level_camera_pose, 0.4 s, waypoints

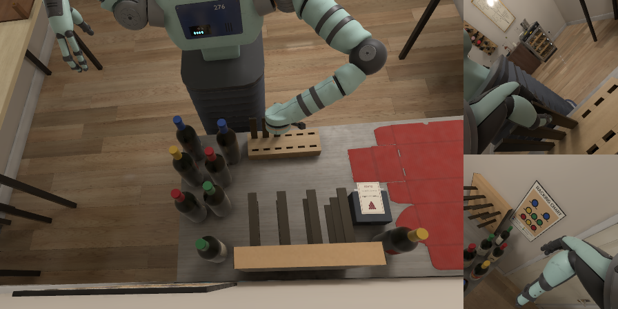R -375 453 460, 0 100 0, 2 0 -100, 81, tips 13 -10 103, 18 89 104, 3 90 105. L 56 955 536, 0 100 0, 2 0 -100, 5, tips 12 -28 105, 18 -45 106, 4 -47 105. Base. Camera 1140, -11 91 39, 99 12 0
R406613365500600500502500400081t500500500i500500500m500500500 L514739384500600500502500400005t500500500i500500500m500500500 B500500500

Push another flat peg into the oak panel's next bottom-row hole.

L516728376500599488502488401000t500494498i500501499
